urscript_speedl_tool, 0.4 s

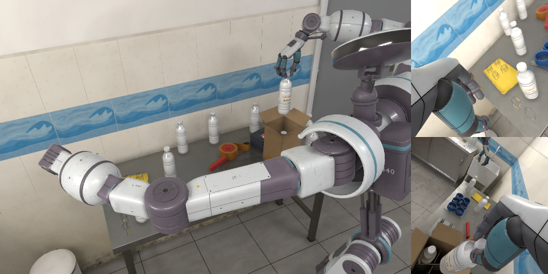R 370 633 1486, -3 100 0, -92 -3 -39, 18, tips 22 37 153, 30 73 154, 6 77 155. L -496 833 940, 0 100 -1, 3 -1 -100, 35, tips 21 -30 153, 30 -85 154, 6 -86 154. Base. Camera 1942, -3 55 83, 100 5 0

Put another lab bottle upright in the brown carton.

speedl(in_tool([0.015, 0.008, 0.001, -0.01, 0.01, -0.06]), a=5) # right
rq_move(249) # right
set_thumb([0.000, 0.000, 0.000]) # right
set_index([0.000, 0.000, 0.000]) # right
set_middle([0.000, 0.000, 0.000]) # right
speedl(in_tool([0.000, 0.000, 0.000, 0.00, 0.00, 0.00]), a=5) # left
rq_move(180) # left
set_thumb([0.000, 0.000, 0.000]) # left
set_index([0.000, 0.000, 0.000]) # left
set_middle([0.000, 0.000, 0.000]) # left
set_base([0.000, 0.000, 0.000])
